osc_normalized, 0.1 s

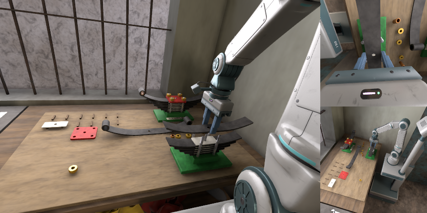R 375 -72 169, 0 0 -100, 100 2 0, 45. Base. Camera -32 256 462, 86 -27 -44, -25 -96 11

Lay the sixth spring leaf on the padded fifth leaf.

[-0.005, 0.001, -0.009, 0.000, 0.000, 0.000, 0.40, 0.000, 0.000, 0.000]
